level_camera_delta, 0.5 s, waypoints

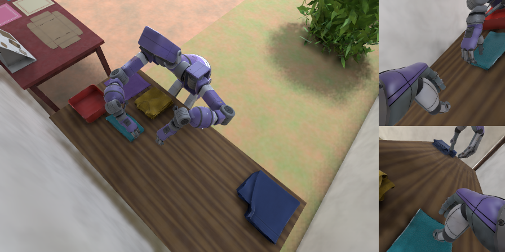R -287 1145 524, 1 100 0, 74 0 -67, 39, tips 15 20 124, 21 74 126, 4 74 125, -13 75 122. L -83 1034 433, 0 100 0, 88 0 47, 31, tips 15 -24 124, 21 -70 126, 4 -70 125, -12 -70 121. Base. Camera 1196, 5 89 44, 100 -6 0

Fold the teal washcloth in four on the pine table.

R503530497500500500501t500500500i500500500m500500500r500500500 L500500500500500500499t500500500m500500501r500501501
